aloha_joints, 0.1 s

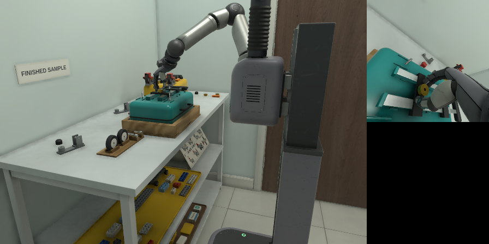R joints 159 30 29 122 -85 -57 97, 468 -144 925, -1 0 -100, 89 -46 -1, 33, tips 12 16 104, 20 62 105, 5 63 105, -9 34 55. Torso joints 636. Base. Camera -35 922 1153, 33 -89 -31, -94 -35 -1
[2.776, 0.523, 0.508, 2.137, -1.491, -0.994, 1.699, 0.41, 0.012, 0.016, 0.104, 0.020, 0.062, 0.105, 0.005, 0.063, 0.105, -0.009, 0.034, 0.055, 0.636, 0.000, 0.000, 0.000]

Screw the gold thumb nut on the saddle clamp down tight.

[2.787, 0.809, 0.490, 2.169, -1.528, -0.777, 1.020, 0.41, 0.013, 0.016, 0.104, 0.020, 0.062, 0.105, 0.005, 0.062, 0.105, -0.009, 0.034, 0.056, 0.636, 0.000, 0.000, 0.000]
